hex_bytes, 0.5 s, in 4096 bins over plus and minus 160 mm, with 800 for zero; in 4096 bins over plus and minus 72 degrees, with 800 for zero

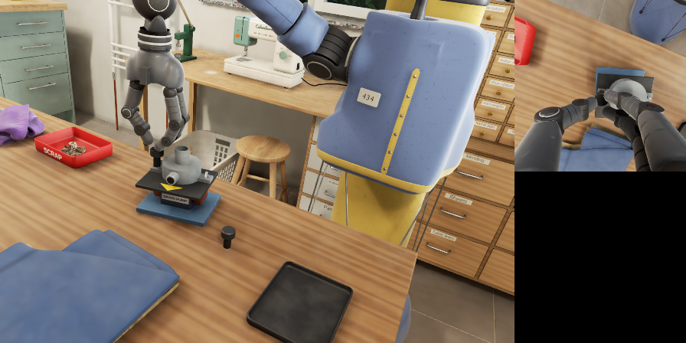R -171 332 739, 0 100 1, 98 1 -21, 9, tips 0 -17 176, 15 15 178, -15 15 178. Camera 1285, 5 46 88, 99 -11 0

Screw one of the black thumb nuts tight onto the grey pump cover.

7DC8118058067FE227F0F800800800800800800800800800
